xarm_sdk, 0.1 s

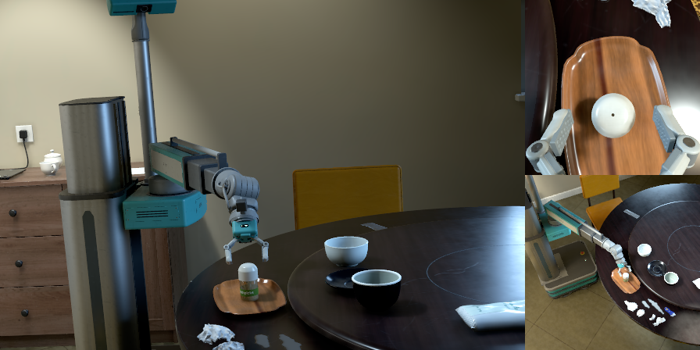R 355 -724 854, 8 -67 -74, -99 -12 0, 70. Camera 528 -2413 1349, -7 98 -17, 100 6 -6
arm.set_servo_cartesian([355.3, -723.6, 854.1, 179.9, -42.3, -83.0])
arm.set_gripper_position(850)

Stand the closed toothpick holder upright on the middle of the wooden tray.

arm.set_servo_cartesian([355.3, -723.6, 882.9, 179.9, -42.1, -83.0])
